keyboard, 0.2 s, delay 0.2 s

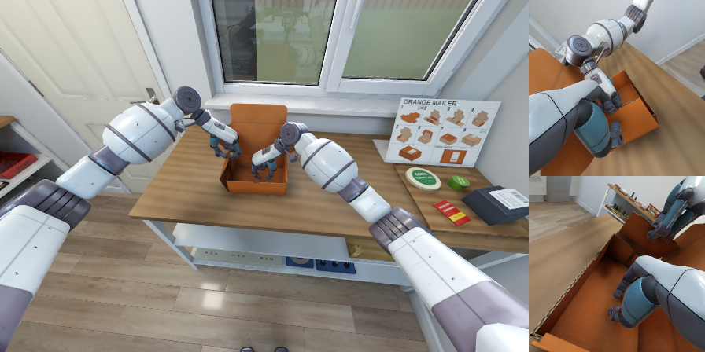R -6 599 541, 1 100 1, -100 0 8, 10, tips 22 35 152, 24 77 153, 9 54 88. L -148 489 546, -2 100 0, -100 -2 4, 0, tips 25 -46 132, 29 -69 135, 9 -56 79. Base. Head 0 48. Camera 621, 0 74 67, 100 0 0

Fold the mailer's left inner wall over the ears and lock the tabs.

R> z3 middle 0 0 2 L> d3 r8 w1 l3 thumb -1 9 3 index -1 -10 5
